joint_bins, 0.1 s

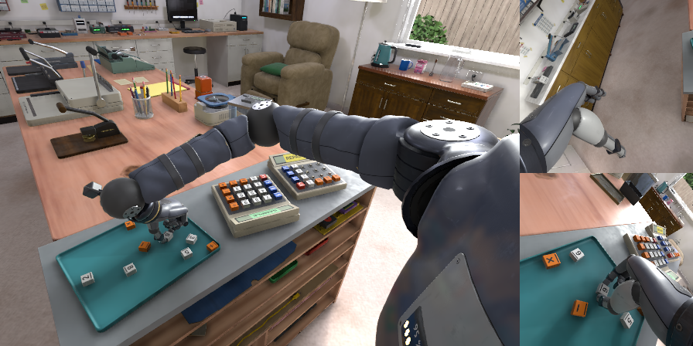R joints 78 40 -98 85 62 -106 147, 545 -319 20, 0 0 -100, -16 -99 0, 8, tips 15 31 124, 15 64 125, 6 44 74, -10 40 66, -21 39 59. L joints 88 51 -61 120 68 -99 61, 503 197 294, 0 0 -100, -100 0 0, 96, tips 15 12 123, 21 -106 124, 4 -106 125, -13 -107 122, -28 -104 102. Torso joints 616. Base. Camera 255 123 534, 13 -83 -55, -98 -19 6

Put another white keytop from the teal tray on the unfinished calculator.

129 129 128 129 128 127 127 14 128 129 127 128 128 128 128 128 128 128 128 127 128 128 128 128 128 128 128 128 128 128 255 128 128 128 128 128 128 128 128 128 128 128 128 128 128 128 128 128 128 128
